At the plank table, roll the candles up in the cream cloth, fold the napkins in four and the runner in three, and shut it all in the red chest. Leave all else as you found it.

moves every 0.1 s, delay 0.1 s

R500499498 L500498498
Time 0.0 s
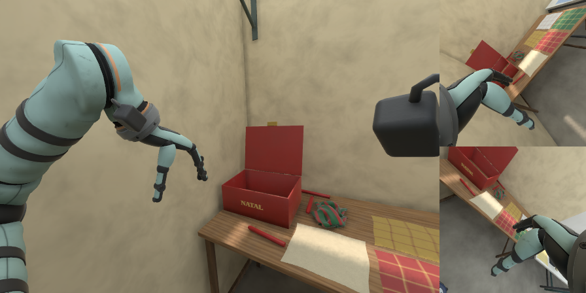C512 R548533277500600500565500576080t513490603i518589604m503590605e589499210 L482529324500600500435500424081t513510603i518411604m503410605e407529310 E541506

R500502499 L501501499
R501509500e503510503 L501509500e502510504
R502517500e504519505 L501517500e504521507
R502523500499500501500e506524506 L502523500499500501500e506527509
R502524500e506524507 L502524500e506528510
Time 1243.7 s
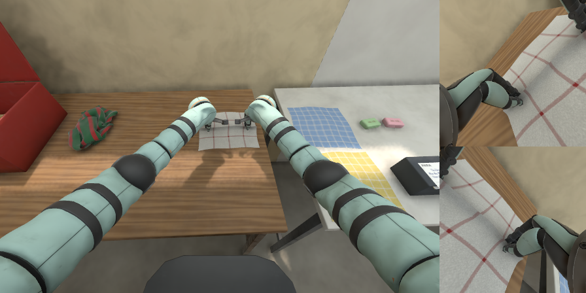C552 R531639388500600500495500600000t512529605i518540605m503539606e561590296 L489638386500600500504500400000t512471606i518461605m504460606e453586298 E500546

R501488498 L500488498
R500487497 L499488497
R500489498 L499489497
R500493499 L499493498
hold
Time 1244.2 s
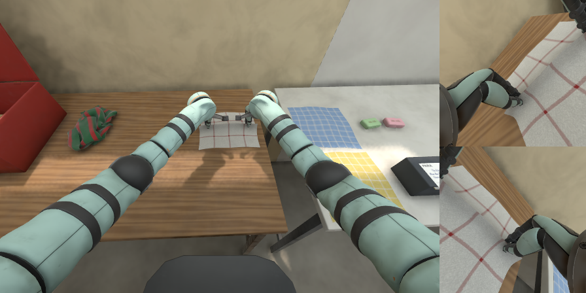C552 R532634388500600500495500600000t512529605i518540605m503540606e562589296 L489633386500600501504501400000t512471606i518461605m504460606e451586298 E500546

hold
hold
hold
hold
hold
R500491499 L499490498
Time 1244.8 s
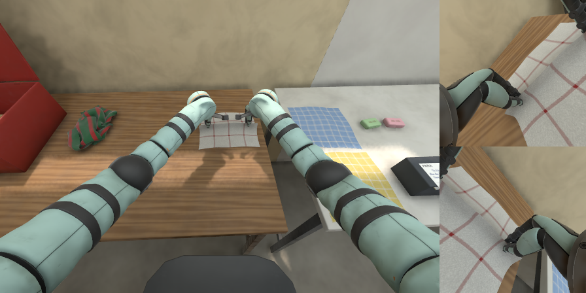C553 R532634387500600500495500600000t512529605i518540605m503540606e562589295 L489633386500600501504501400000t512471606i518461605m504460606e451586298 E500546

R500482499 L499481499
R500475499 L499476499499499500500
R501471499 L499472499
R501469499 L500470499
R500469499 L499469499
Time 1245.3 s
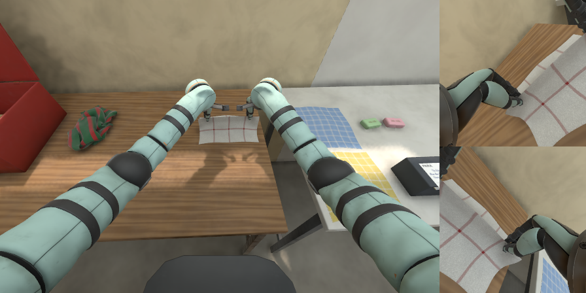C553 R532621388500600500495500600000t512529605i518540605m503540606e563587297 L489620386500600500505500400000t512471606i518461605m504460606e451584299 E500546

R500470499 L499470499
R500471499 L499471499
R500477499 L499477499
R500483499 L499484498
R500490499 L499491498
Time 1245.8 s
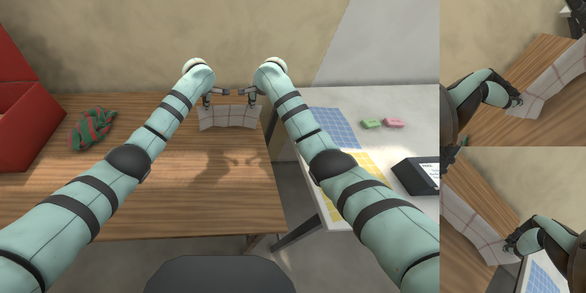C553 R532608388500600500495500600000t512529605i518540605m503540606e563583299 L489607386500600500505500400000t512471606i518461605m504460606e451580301 E500546

R500497498
R500503495 L499502495
R501507491 L500507491e495507497
R501508486501500500500 L500509486501500500500e490511495
R501509483502500500500 L500508483502499500500e486513494
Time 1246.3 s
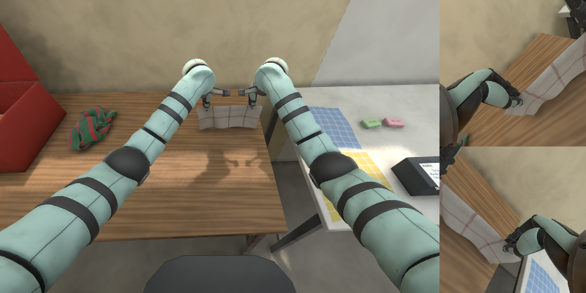C553 R532610385500600501495499600000t512529605i518540605m503540606e564587297 L489610383500600500505500400000t512471606i518461605m504460606e449584299 E500546

R501508481503500500500 L500507481503500500500e484513493
R501507480504500500500 L500508480504500500500e483513492
R501507480504500500500 L500507480504500500500e486514491
R501507480504500500500 L500507480504500500500
R502507480504500500500 L501507480504500500500
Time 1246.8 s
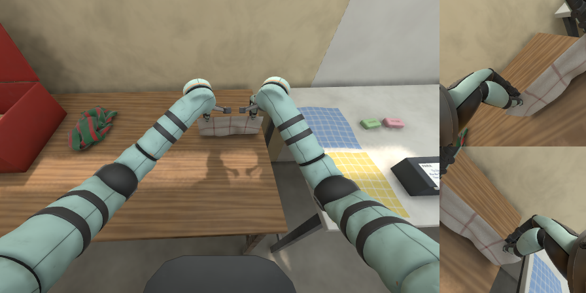C552 R532614375500600508496492600000t512529605i518540605m503540606e569598288 L490614373500600508505508400000t512471606i518461605m504460606e441593294 E500546

R502507480504500500500e511514484 L501507480504500500500
R501508481504500500500 L500508480504500501500
R501509481504500500500 L500508481504500501500
R501509481504500500500 L501509482504500500500
R501509481505500500500 L501509482504500500500
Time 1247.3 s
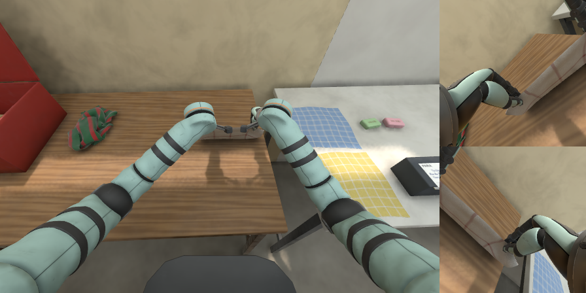C552 R533619365500599517496483599000t512529605i518540605m503540606e574607278 L490619363499599517505517402000t512471606i518461605m504460606e437602286 E500546

R501510482505500500500 L501510482505500500500
R501511482504500500500 L500510483505500500500
R501512483504500500500 L500511483504500501500
R501512484505500501500 L500512484505500501500
R501512485505500501500 L500513485505500500500
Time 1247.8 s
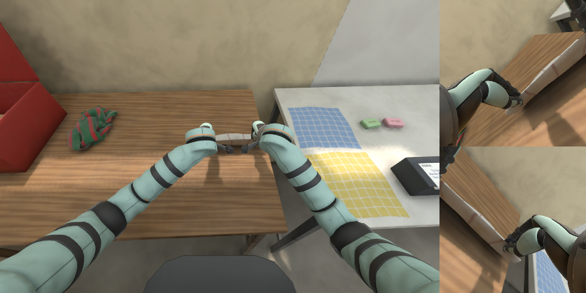C552 R533626357499597526496474597000t512529605i518540605m503539606e578613267 L491626355499597526505526404000t512471606i518461604m504461606e433608278 E500546

R501513485505500500500 L500513485504501500500
R501514485504500500500 L500513485504500500500
R501514486503500500500 L500513486504500500500
R501514487503500500500 L500514487503500501500
R501514487503500500500 L500514487502500501500
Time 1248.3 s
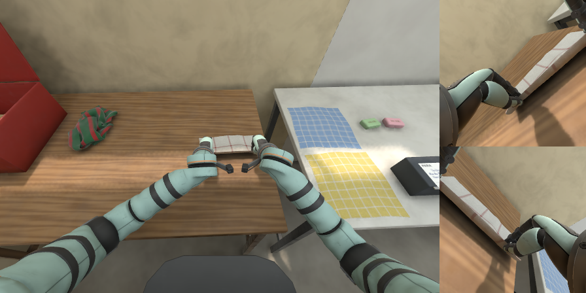C552 R534634349499594533496467594000t512529605i518540605m503539606e581617257 L491634347498594533505533406000t512471606i518461604m504461606e430613271 E500546

R501510489 L500510490501500500500
R500506493 L500506492
R500502496e504499500 L499502496
hold
hold
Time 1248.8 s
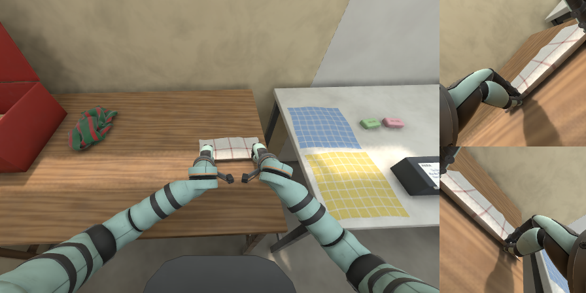C552 R534638346499594534496466594000t512529605i518540605m503539606e583618253 L491637344499594534505534406000t512471606i518461604m504461606e429614268 E500546

hold
R500498498498499500500t503527488i498485493m501492495 L500498497498500500500t504471486i498515492m501508494
R500498496495499500500t502513494i499498498m500503498 L500498496495500500500t502485494i500501498m500497498
R500498496494500499500t501497498i500513501m500514499 L499498496494500500500t501503498i500487501m500489499
R500498496494500499500t500491500i500518502m499517500 L499498495495500500500t501509499i500485500m501483500
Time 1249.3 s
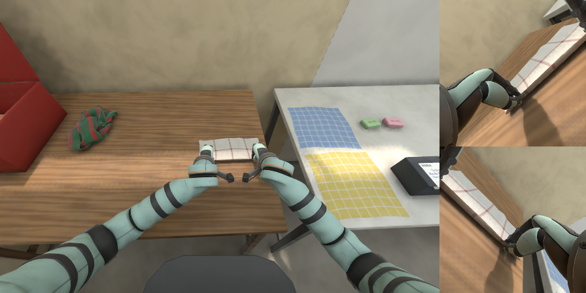C552 R534638345499596529495471596000t513530604i517542605m504544605e582618254 L491637343498596528505528404000t513469605i518457605m503456605e430615268 E500546

R500498496494500500500t500488500i500519500m499516500 L500498495495500499500t500513500i499481500m501484500
R500497496495500500500t500491501i500512499 L501498495495500499500t500510500i500488500
R500497495495499499500i500505499m499504500 L500498495495500500500t500504500i500494500
R500498495495499499500i500501500 L500498495495500500500m500499500
R500498495495500500500m500499500 L500498495495500500500
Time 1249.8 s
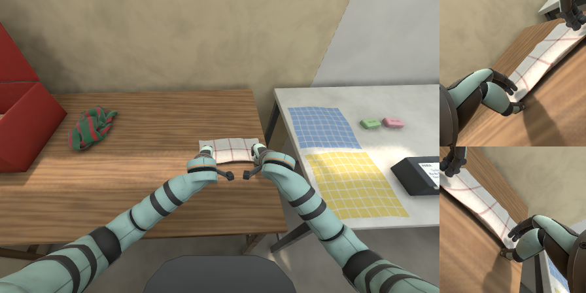C552 R534637343499598518494482598027t513519604i517559605m503560605e581618255 L491637340499598518505519402027t513481604i518441605m504441605e433615267 E500546

R500498495494501500500 L500498495495500500500e503499502
R500498494494500500500 L500498495494500500500e501498504
R500498494495500500500 L500498494494500500500e500498505
R500498494495500499500 L500498494495500499500e500498504
R499498495495500499500 L500499495495500499500e500497504
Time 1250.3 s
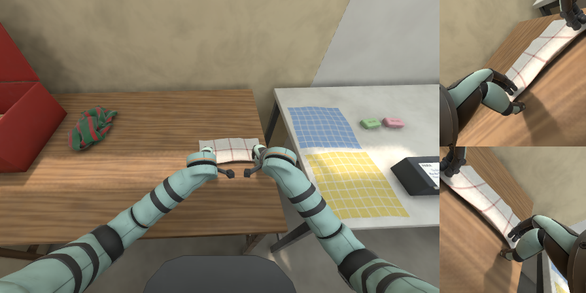C552 R534637339500600508495492600027t513519605i517559606m503559605e579618256 L491637337500600508505508400027t513481604i518441605m503441605e433615268 E500546

R499498497497500500500 L500499496e500498504
hold
hold
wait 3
R500499499 L500499500
L500499501
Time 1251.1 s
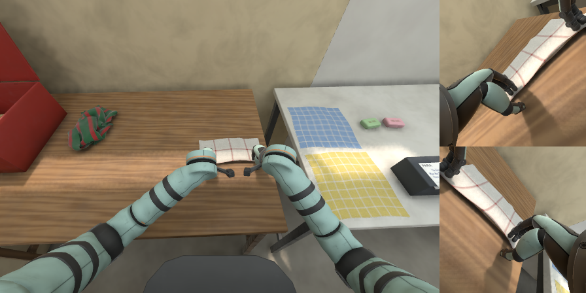C552 R534637339500600505495495600027t513519605i517559606m503559605e578618257 L491637336500600505505505400027t513481604i518441605m503441605e433614269 E500546

R500499500
hold
hold
R501491498499499500500t500498500i500502500m500503500 L500486498498504501500t500503500i500497500m500496500
R502483498498498500500t500494500i500506500m500507500 L500475498496508501500t500509500i500491500m500491500
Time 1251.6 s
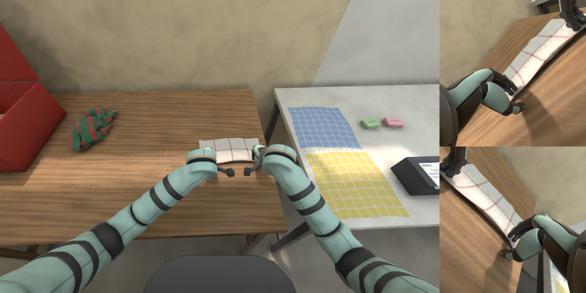C552 R534637339500600505494495600027t513519605i517559606m503559605e578618257 L491637337500600505504505400027t513481604i518441605m503441605e434614270 E500546

R503478498497498499500 L502477500496512500500t500510500i500490500m500490500
R505475496497497499500 L504483503497515500500
R509479492497494500500 L506490506499516500500
R515484489499491500500 L507496507500517500500
R519488486500491500500 L507498507500517500500
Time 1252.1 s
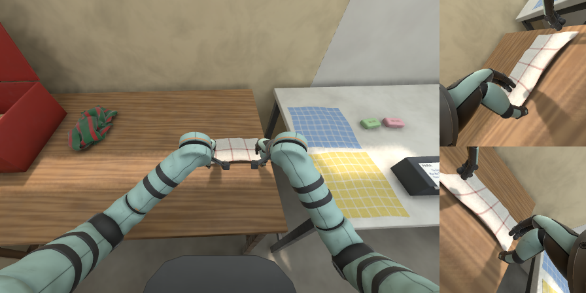C552 R538626336500600500486500599039t513514605i517565606m503566605e580617259 L494628338499600500478500403047t513491604i518430605m503431605e431609276 E500546

R520491484500491500500 L508498507500517499500e489487514
R520492484499490500500 L508499507500517499500e491487513
R520491485499490500500 L507499507500517500500e494488512
R520491485500491500500 L507499507500517500500
R520492485500491500500 L507499507500516499500
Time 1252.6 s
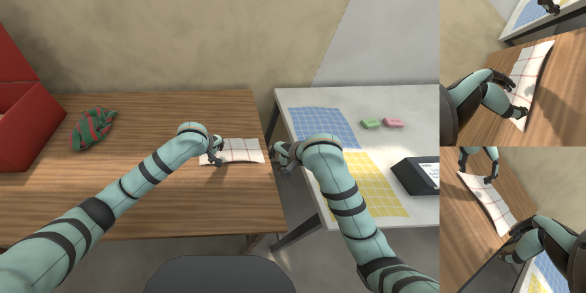C552 R549621328500600500468500595039t513513605i517565606m503566605e592614252 L498628343499600500447500415048t513491604i518430605m503431605e427603283 E500546

R521492485499491500500 L507499507500516499500
R520492485499491500500 L507499507500517499500
R515493488500492500500 L508499507500517500500
R510495492500495500500 L507499508500517500500
R505497496 L507499508500517499500
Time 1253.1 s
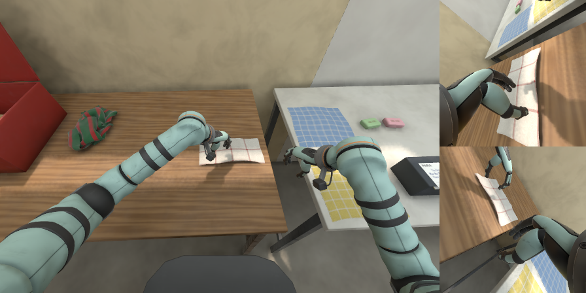C552 R559618321500600500453500588039t513513605i517565606m503566605e602610245 L503628348499600500422499437048t513491604i518430605m503431605e428597290 E500546

R500498498 L507499507500516499500
L507499507500516500500
L507498507500517500500
L507498507501517500500
L507498507501517500500
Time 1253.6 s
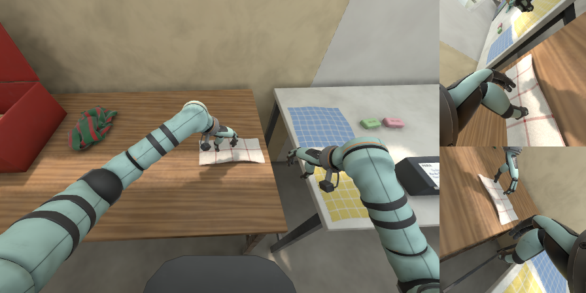C552 R560618320500600500453500588039t513513605i517565606m503566605e602610245 L507629352500600500406500465048t513491604i518430605m503431605e434591295 E500546

L507499507500517500500
L507499506500516500500
L505499505500513500500
L503498503500508500500
L502498501501504500500
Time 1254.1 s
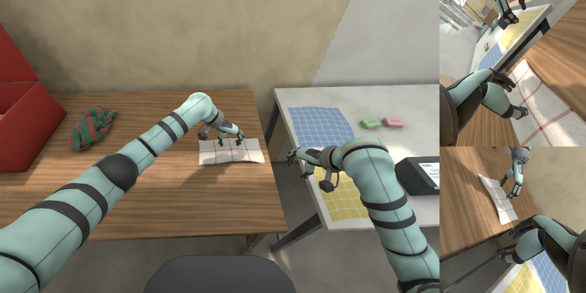C552 R560618320500600500453500588039t513513605i517565606m503566605e602610245 L511629356500600500400500493048t513491604i518430605m503431605e444585299 E500546

hold
hold
hold
hold
L501508498
L503517498499499499500
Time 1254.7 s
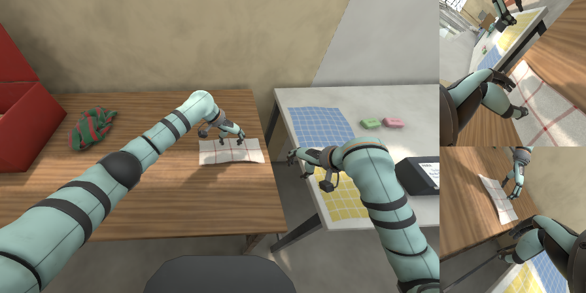C552 R560618320500600500453500588039t513513605i517565606m503566605e602610245 L512630356500600501400500495048t513491604i518430605m503431605e445585299 E500546

L502517498
L500513498
L499508499
L499503499
L499500499
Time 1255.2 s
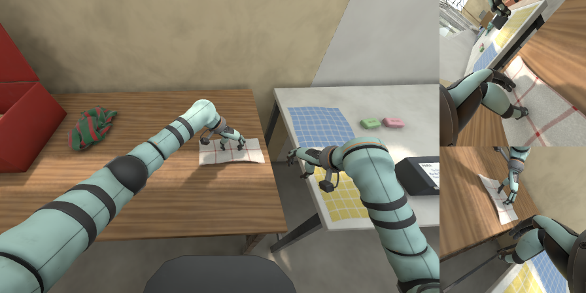C552 R560618320500600500453500588039t513513605i517565606m503566605e602610245 L513638356500600499400500495048t513491604i518430605m503431605e448587298 E500546

L499499499
hold
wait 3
L498498498
hold
hold
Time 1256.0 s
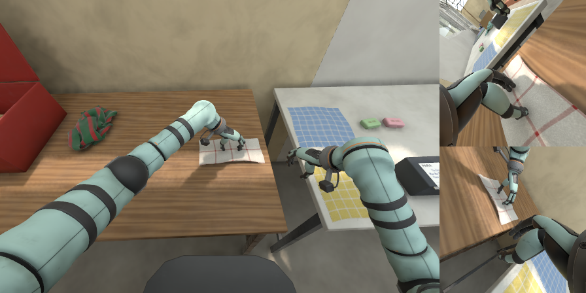C552 R560618320500600500453500588039t513513605i517565606m503566605e602610245 L512638356500600500400500495048t513491604i518430605m503431605e448587298 E500546

L499498499
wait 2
L499500499
L499502499
L499502499
L499502498
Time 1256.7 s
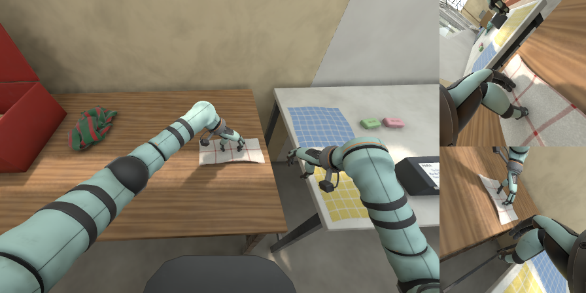C552 R560618320500600500453500588039t513513605i517565606m503566605e602610245 L512639356500600500400500495048t513491604i518430605m503431605e448587298 E500546

L499503498
hold
Lm500499501
hold
Li500500501m500498501
hold
Lt500496500i500503500m500502501
L499503499t500494500i500505500m500504500
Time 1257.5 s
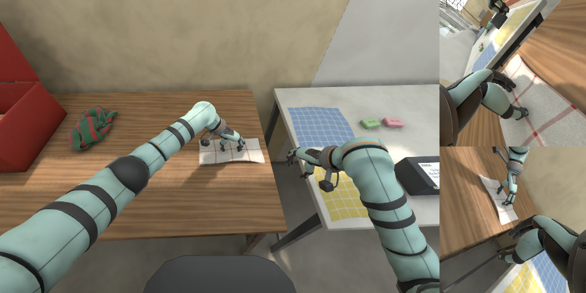C552 R560618321500600500453500588039t513513605i517565606m503566605e602610245 L513639356501600500400501495048t513491604i518431605m503431605e449587298 E500546

Lm500505500
Li500505500m500505500
Lt500495500i500505500m500505500
Lt500495500i500505500m500505500
L499502498i500505500m500505500
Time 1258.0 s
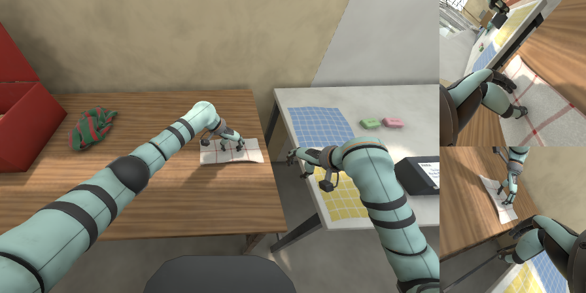C552 R560618321500600500453500588039t513513605i517565606m503566605e602610245 L513639357501600500400501494040t513489604i518436605m503437605e449587298 E500546

Lt500495500i500505500m500504500
Lt500495500i500505500m500504500
L498503499i500505500m500504500
Lt500495500i500505500m500504500
Lt500495500i500505500m500504500
